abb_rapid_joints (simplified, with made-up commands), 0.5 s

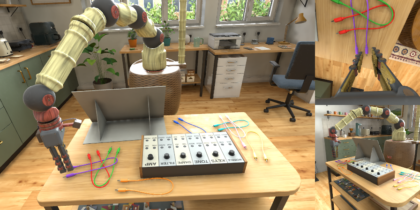R joints 27 56 16 55 0 53 45, 713 -354 74, -1 0 -100, 95 30 -1, 26. Torso joints 246. Base. Camera 1210 -8 576, -88 1 -48, 3 100 -4
MoveAbsJ [27.5,55.9,16.0,55.2,-0.2,53.2,45.4], v10, fine, tool0;
g_MoveTo 26.3;
Set_torso [245.6];
Set_base [0.0,0.0,0.0];

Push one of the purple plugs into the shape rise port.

MoveAbsJ [27.2,58.7,17.6,54.8,-0.1,49.3,46.7], v150, fine, tool0;
Set_base [0.0,0.1,0.0];
